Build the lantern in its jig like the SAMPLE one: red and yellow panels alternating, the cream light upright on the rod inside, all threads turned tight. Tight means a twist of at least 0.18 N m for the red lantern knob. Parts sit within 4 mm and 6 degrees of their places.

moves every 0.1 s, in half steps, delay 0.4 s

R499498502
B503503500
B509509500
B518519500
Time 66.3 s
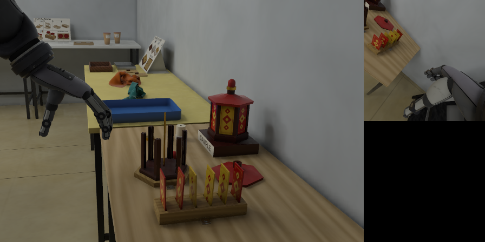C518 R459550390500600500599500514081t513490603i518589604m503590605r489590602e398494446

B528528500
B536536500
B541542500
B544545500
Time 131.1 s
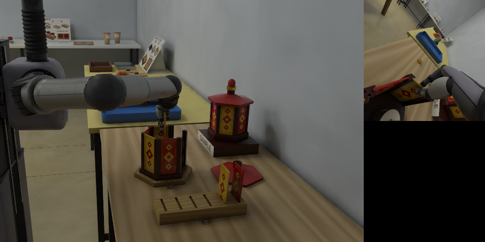C518 R485602546499600507482493598000t512530605i514543606m505537557r492535551e457550456

R520374471500520500500i499507499r500499504e474462479
R540380440500540500500i500502499m500500502
R561404412500558500500m500500501
R577444388500572500500m500500501r500500501
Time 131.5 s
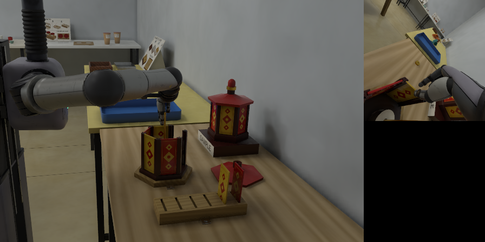C518 R486594545499600507482493598007t513524605i513551607m505537558r492534552e456548456

R585480376500580500500
R589508371500584500500
R592522370501586498500i500501500
R592528370501586498500e460518459
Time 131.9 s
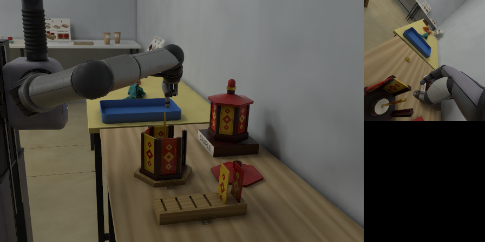C518 R492577536500600507504493600009t513524604i513554606m505537561r492534555e451542452

R592530370501586498500e467516468
R592532370500588500500e477518476
R592534370498588499500t499499500e486510486
R591540372498586499500
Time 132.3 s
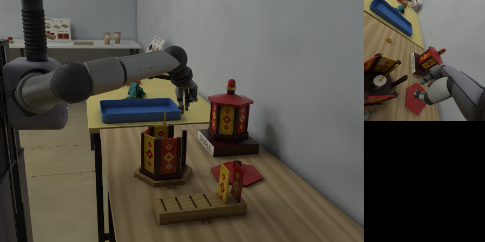C518 R507577516503600507547493588010t513524604i513555605m505537562r492534555e443542443

R587548377499582497500
R573564397499566497500
R554580424499550497500
R532582454498530499500
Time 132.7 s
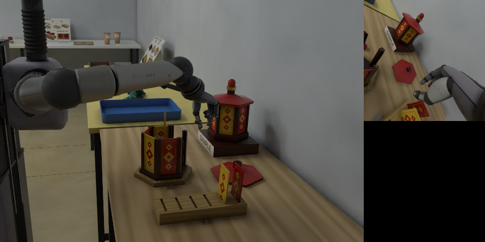C518 R521583496506600505581493558010t513524604i513555606m505537562r492534555e439545439

R517572479498516499500
R505548491
hold
hold
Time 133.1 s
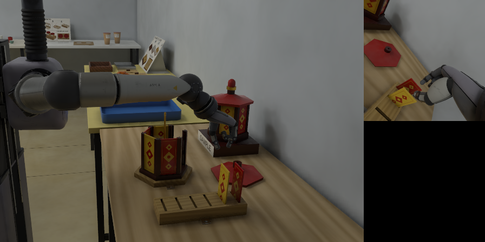C518 R533593480507600503596492526011t512523604i513555606m505537562r492534555e440546439

hold
hold
hold
R499514502
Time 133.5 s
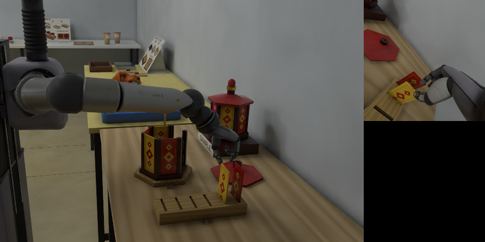C518 R534600478507600502597492522011t512523604i513555606m505537562r492534555e441547440

R499530502
R499538502
R499536504t500503500i500495500
R497524503t500504500
R497514503t500504500i500494500
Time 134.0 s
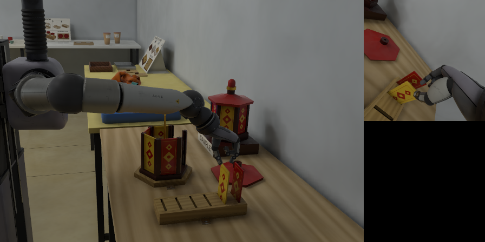C518 R534602478508600502597492522011t512523604i513555606m505537562r492534555e441547440

Rt500504500i500494500
Rt500503500i501494500
R499500502t500503500i501494499
R499500502t500504500i501494499
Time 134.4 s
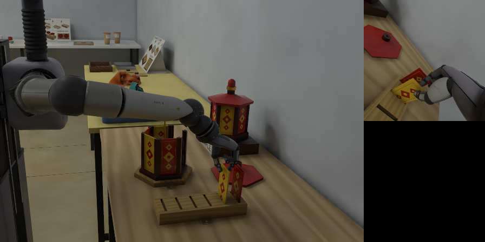C518 R534607478508600502597492522006t512526604i513551606m505537562r492534555e442549440

hold
Rt500501500i500499500
Rt501504498i501495498r500500499
Rt501508497i502491496m500500497r500500497
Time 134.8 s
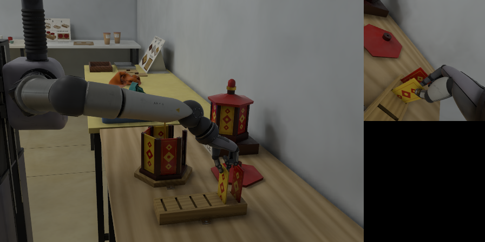C518 R534608478508600502597492522000t513529604i514545605m505537562r492534555e442549440

R499494502t501509497i502491496
R499474502t501507498i501494497e495502496
R499446502t500506498i500495498m500500497r500500498
R497410503500502500500t500505499r500500498
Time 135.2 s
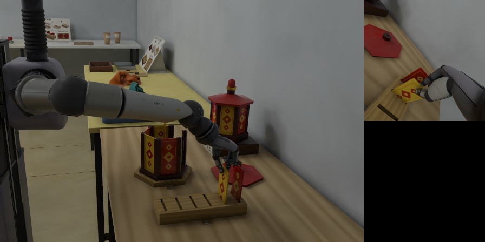C518 R534608478508600502597492522000t513530604i514544605m505537562r492534555e442549440

R492382510500504500500i500496499m500500497r500500498
R476370536500512500500t501504499r500501498
R457372569500522500500t501504499
R438388603500534500500t501503499e498442523
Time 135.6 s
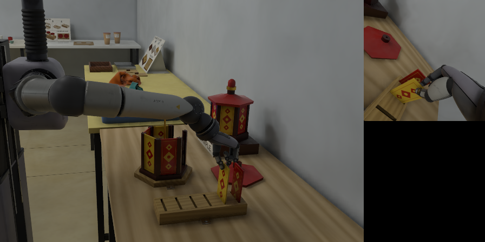C518 R534604478508600502597492522000t513531604i514543605m505537558r492534552e442549440

R426402622499540502500
R420416632499546502500i501496499m500500501r500500501
R418422636500548500500
R417424640500548500500
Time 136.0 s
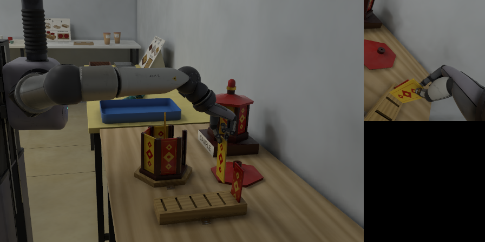C518 R531585484508600502599492515000t513531604i514544605m505537556r492535550e440543440

R416428637500546500500i500497499e520416600
R422448627500544500500
R432474611500538500500
R451510578500526500500
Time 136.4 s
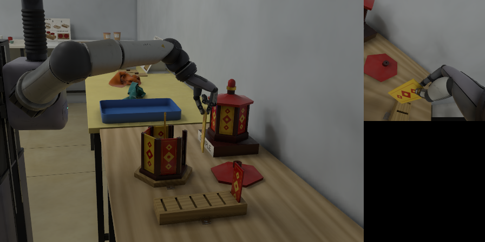C518 R519571504507600500599493491000t513530604i514543605m505537556r492535550e441532447

R472532545
R486534520501506503500
R495522507
hold
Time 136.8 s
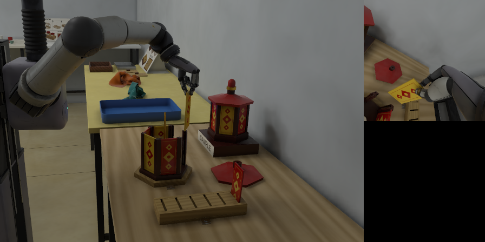C518 R507564523507600498595493469000t513530604i514543605m505537557r492535550e444519462

hold
hold
hold
hold
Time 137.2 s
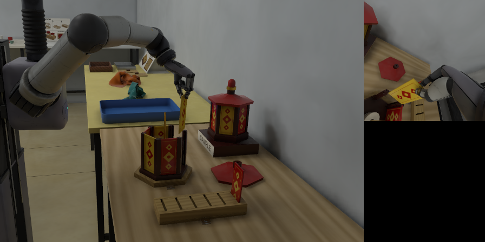C518 R505569526506600498593494465000t513530604i514543605m505537557r492535550e446518468

R497500501498498495500
R497500501497496492500
R497500501497496492500
R499502502
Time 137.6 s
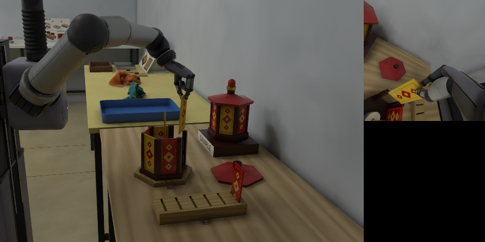C518 R505569526506600498593494465000t513530604i514543605m505537557r492535550e446518468

R499506502
R499510504
R499512504
R497512503e506508496
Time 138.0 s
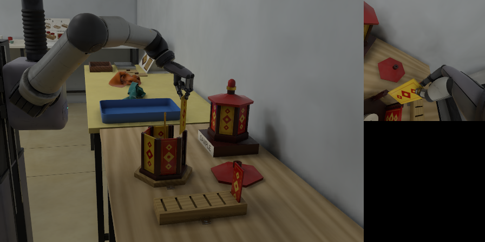C518 R505569526509600497594491466000t513530604i514543605m505537557r492535550e445518467

R497512501
R497512501
R499510502
hold
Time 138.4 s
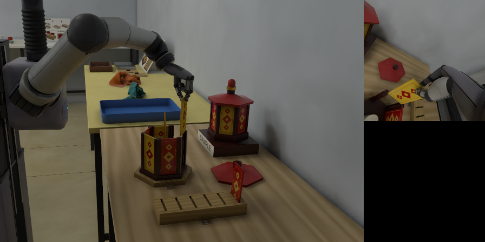C518 R505570526510600497594490467000t513530604i514543605m505537557r492535550e446518468

hold
hold
hold
R497514501
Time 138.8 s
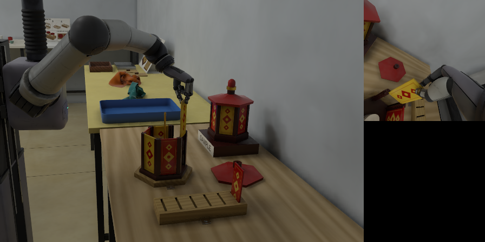C518 R505573526510599497594490467000t513530604i514543605m505537557r492535550e447519467

R498532499
R498558499
R500578500e521524501
R499594502e528530504
R499600502e531534508
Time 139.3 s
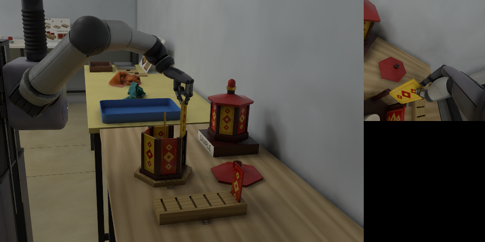C518 R505574526510599497594490467000t513530604i514543605m505537557r492535550e447519467

R497598501501498498500e531534509
R497588501
R497570501
R497552501
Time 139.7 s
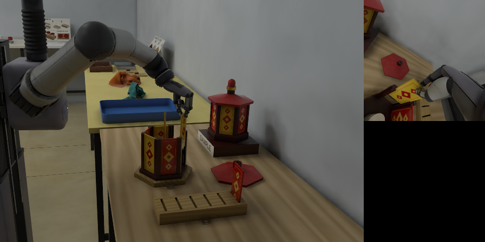C518 R505584526510599497594490467000t513530604i514543605m505537557r492535550e450522468

hold
R499514502
hold
hold
